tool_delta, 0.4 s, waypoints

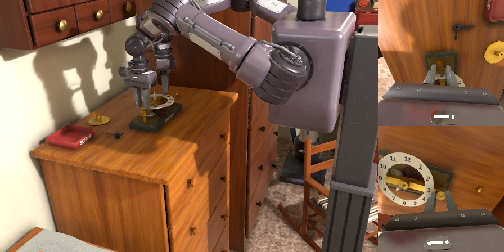R -111 484 1353, 0 100 0, 3 0 100, 23. L -181 483 1189, 0 100 -1, -84 0 54, 23. Base. Camera 574, -2 43 90, 100 4 0

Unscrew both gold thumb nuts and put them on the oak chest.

R500501500500500467487 L500501500500500468487 B500500500
